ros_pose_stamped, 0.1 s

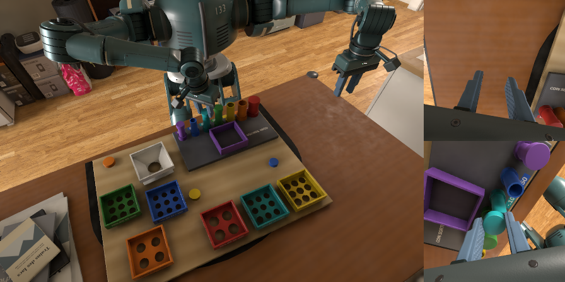R 337 -47 132, -14 13 -98, -65 -76 -1, 30. L 424 369 196, 1 1 -100, 10 -100 -1, 33. Base. Camera 913 -119 683, -63 9 -77, 21 98 -5
right_pose: {position: {x: 0.3366, y: -0.0466, z: 0.1317}, orientation: {x: -0.935, y: 0.342, z: 0.088, w: 0.036}}
right_gripper: {position: 0.0297}
left_pose: {position: {x: 0.4238, y: 0.3690, z: 0.1963}, orientation: {x: -0.999, y: -0.048, z: -0.003, w: 0.003}}
left_gripper: {position: 0.0326}
base: {forward: 0.0000, left: 0.0000, turn_left: 0.000}

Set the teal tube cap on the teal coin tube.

right_pose: {position: {x: 0.3331, y: -0.0526, z: 0.1302}, orientation: {x: -0.934, y: 0.342, z: 0.091, w: 0.036}}
right_gripper: {position: 0.0000}
left_pose: {position: {x: 0.4240, y: 0.3691, z: 0.1964}, orientation: {x: -0.999, y: -0.048, z: -0.003, w: 0.003}}
base: {forward: -0.0001, left: 0.0000, turn_left: 0.000}
